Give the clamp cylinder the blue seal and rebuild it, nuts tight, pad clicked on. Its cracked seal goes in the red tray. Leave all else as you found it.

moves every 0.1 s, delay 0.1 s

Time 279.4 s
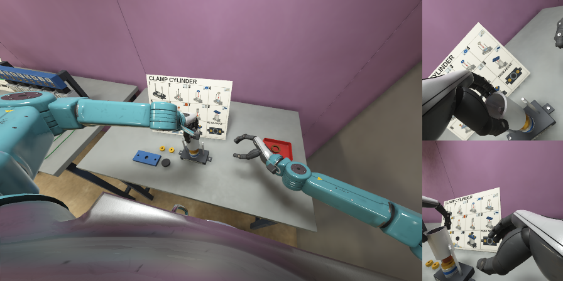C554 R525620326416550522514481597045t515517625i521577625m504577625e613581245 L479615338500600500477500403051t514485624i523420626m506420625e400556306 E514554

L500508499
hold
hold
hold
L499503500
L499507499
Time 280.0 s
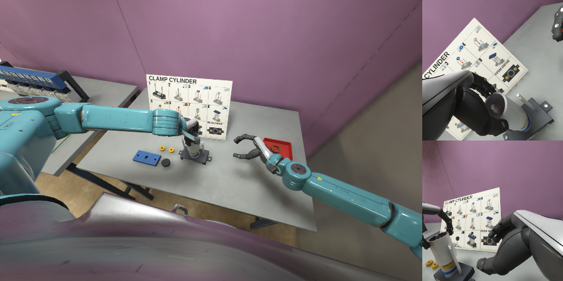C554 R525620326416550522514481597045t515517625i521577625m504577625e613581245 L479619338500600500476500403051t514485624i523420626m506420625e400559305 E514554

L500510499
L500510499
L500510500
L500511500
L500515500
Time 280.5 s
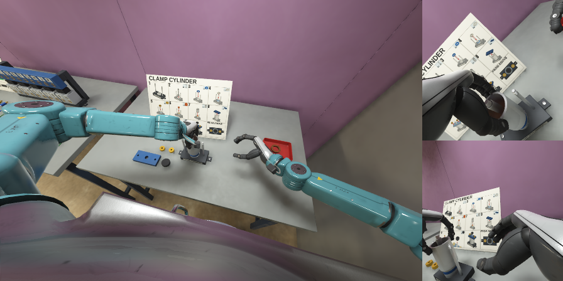C554 R525620326416550522514481597045t515517625i521577625m504577625e613581245 L478624338500600500477500403051t514485624i523420626m506420625e401561305 E514554

L500518500
L500515500
L500511499
L500505500t502480497
hold
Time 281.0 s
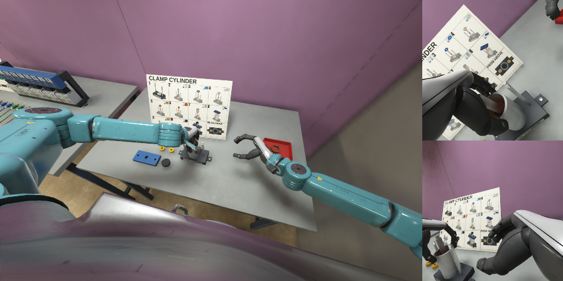C554 R525620326416550522514481597045t515517625i521577625m504577625e613581245 L478632337500600500476500403051t514485624i523420626m506420625e402565304 E514554

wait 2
L500500500t501490499i500505499m500505499
Lt499500500i500500501m500501500
Lt500501500i500499500m500499500
Lt500501500i500498500m500498500
Lt500501500i500498500m500498500
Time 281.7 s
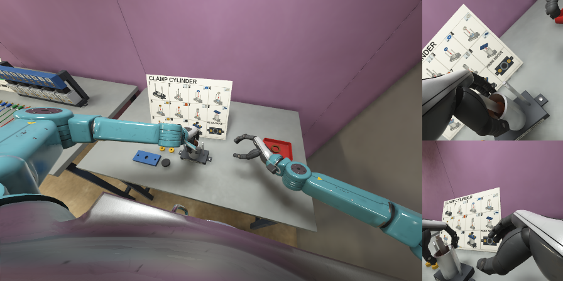C554 R525620326416550522514481597045t515517625i521577625m504577625e613581245 L478632338500600500477500403054t514488624i524418626m506418625e402565304 E514554

Lt500502500i500497500m500497500
Lt500509500i500492500m500492500
Lt501510500i500492500m500492500
Lt501507500
hold
L500493500
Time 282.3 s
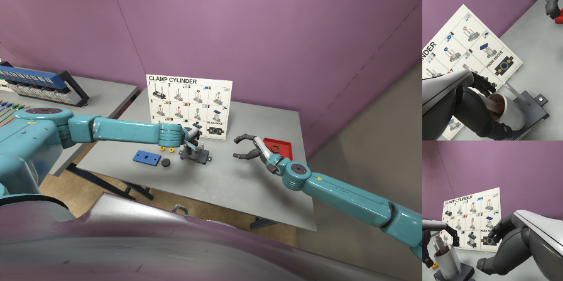C554 R525620326416550522514481597045t515517625i521577625m504577625e613581245 L478632338500600500476500403073t515497625i524409626m506409625e402565304 E514554

L500481500e498488504
L500466500i500500499
L500454500
L493454500
L481462499
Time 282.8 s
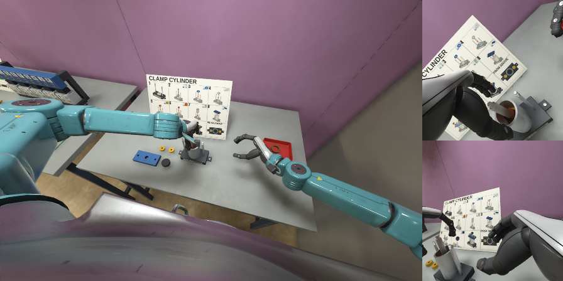C554 R525620326416550522514481597045t515517625i521577625m504577625e613581245 L478619338501600500477500403074t515498625i524409625m506409625e400559305 E514554

L466475498
L454489498
L448498497
L447501497
L447500497
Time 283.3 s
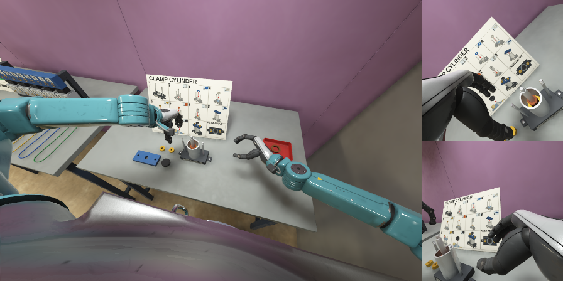C554 R525620326416550522514481597045t515517625i521577625m504577625e613581245 L460608336500600500476500403074t515498625i524409625m506409625e383549293 E514554

L446500497
L446503497
L447506497
L452516497
L460529498
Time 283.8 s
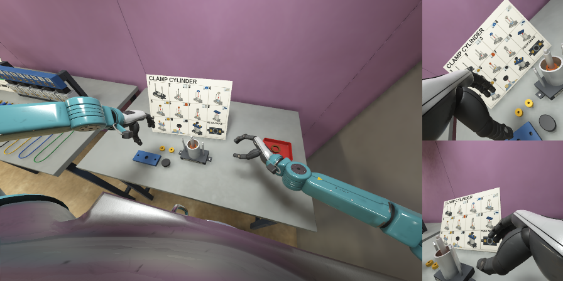C554 R525620326416550522514481597045t515517625i521577625m504577625e613581245 L432609335500600500476500403074t515498625i524409625m506409625e370539269 E514554

L472541499499501501500
L484549500
L494552500500500500500
L498553500
L500546499
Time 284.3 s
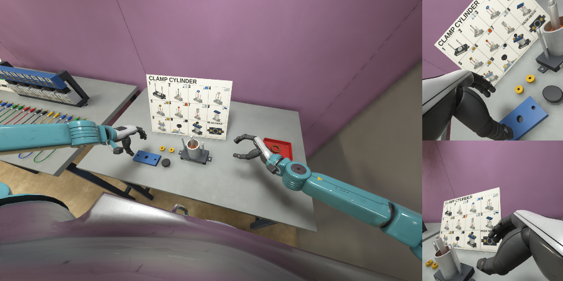C554 R525620326416550522514481597045t515517625i521577625m504577625e613581245 L418630334500600500476499403074t515498625i524409625m506409625e370541268 E514554

L501535499
L501522500e505509510
Le503503506
hold
L500500500
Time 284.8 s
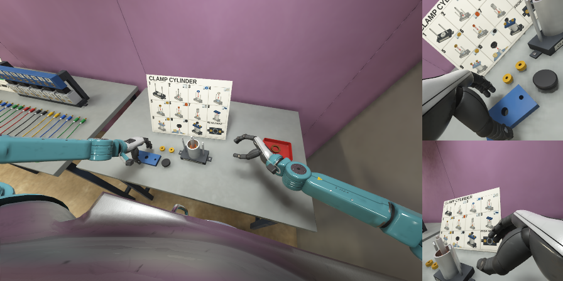C554 R525620326416550522514481597045t515517625i521577625m504577625e613581245 L419646334500600500476500403074t515498625i524409625m506409625e373548276 E514554

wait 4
L499500501
hold
hold
hold
L501510499i500501500
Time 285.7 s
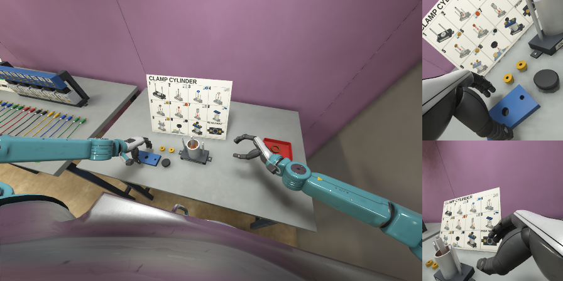C554 R525620326416550522514481597045t515517625i521577625m504577625e613582245 L418646334500600500476500403074t515498625i524409625m506409625e373548276 E514554

L502520498
L501522498
L500516500
L500509500
hold
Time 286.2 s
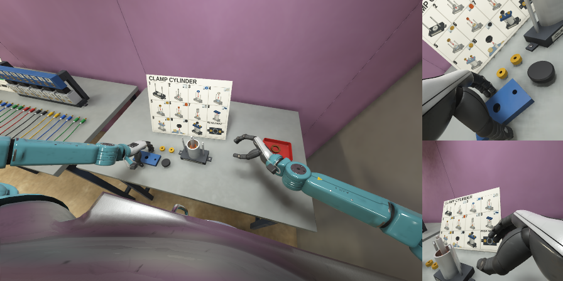C554 R525620326416550522514481597045t515517625i521577625m504577625e613582245 L419654334500600500476500403073t515498625i524409625m506409625e375553278 E514554

hold
Lt500498500i500504500m500503500
Lt500492500i500510500m500509500
Lt500489500i500513500m500512500
Lt500489500i500506500m500511500
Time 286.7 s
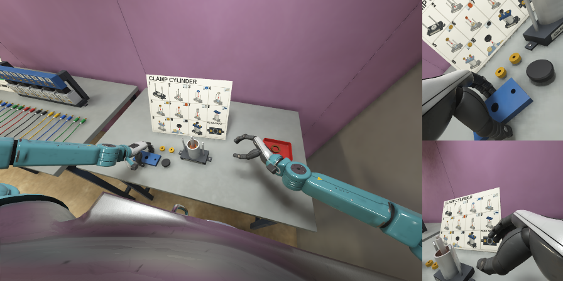C554 R525620326416550522514481597045t515517625i521577625m504577625e613581245 L419655334500600500476500403063t515493625i524416625m506414625e375553279 E514554

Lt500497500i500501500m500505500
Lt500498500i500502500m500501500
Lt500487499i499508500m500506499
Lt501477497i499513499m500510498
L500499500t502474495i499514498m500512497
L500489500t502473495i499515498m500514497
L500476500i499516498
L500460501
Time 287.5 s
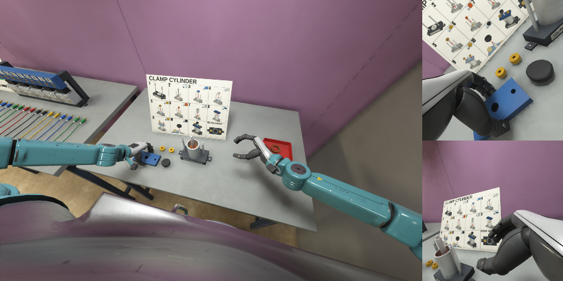C555 R525620326416550522514481597045t515517625i521577625m504577625e613581245 L419654333500600500476500403052t515487624i524420625m507420625e375552278 E514554

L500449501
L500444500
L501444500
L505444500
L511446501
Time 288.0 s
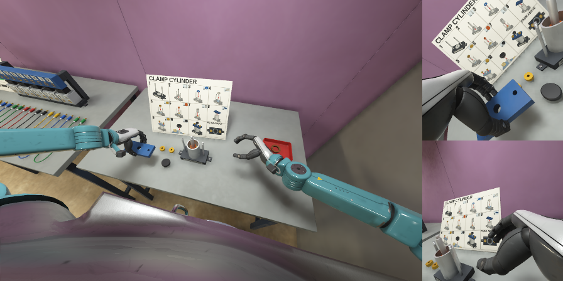C554 R525620326416550522514481597045t515517625i521577625m504577625e613582245 L419628334500600500476500403052t515488625i524421626m507421625e369540268 E514554

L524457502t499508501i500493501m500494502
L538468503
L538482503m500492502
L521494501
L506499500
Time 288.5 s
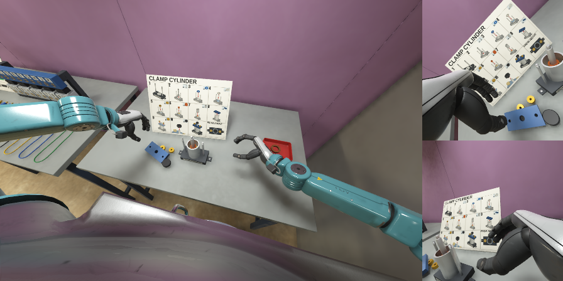C554 R525620326416550522514481597045t515517625i521577625m504577625e613582245 L432608334500600500476500403042t515481624i523424626m506424625e370539269 E514554

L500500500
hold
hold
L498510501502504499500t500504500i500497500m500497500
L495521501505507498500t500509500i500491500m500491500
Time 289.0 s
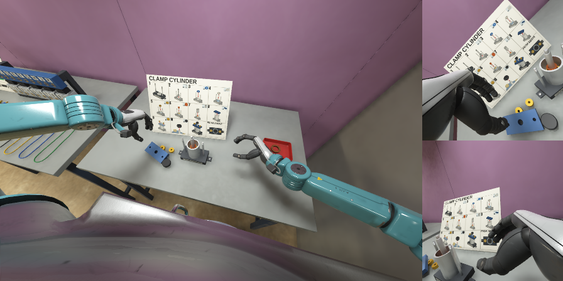C554 R525620326416550522514481597045t515517625i521577625m504577625e613582245 L434608335500600500476500403044t515483624i523423626m506423625e370539270 E514554

L492532502508511497500t500512500i500488500m500488500
L491538503510513497500
L491539502509513496500
L492536502508513496500
L493531501507511496500
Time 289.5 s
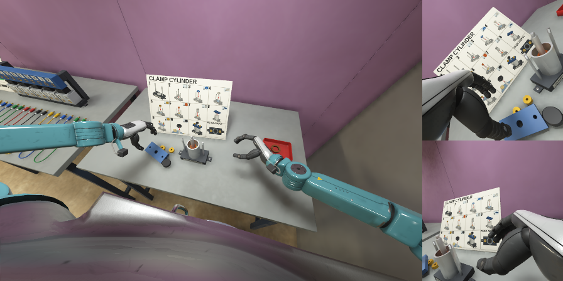C554 R525620326416550522514481597045t515517625i521577625m504577625e613581245 L430624337506599513458514410069t515495624i523411626m506411625e370541269 E514554

L495525501505509497500
L497520501504507498500
L498518502504506498500
L497519502504505498500
L499521502502504498500
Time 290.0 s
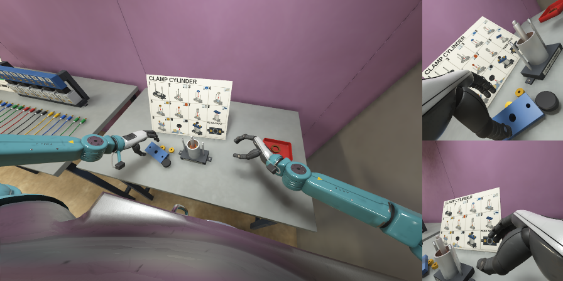C554 R525620326416550522514481597045t515517625i521577625m504577625e613581245 L428637337514597520445525420069t515495624i523410626m506411625e371546272 E514554

L502522504
L502515503
L501506502e501507499
hold
hold
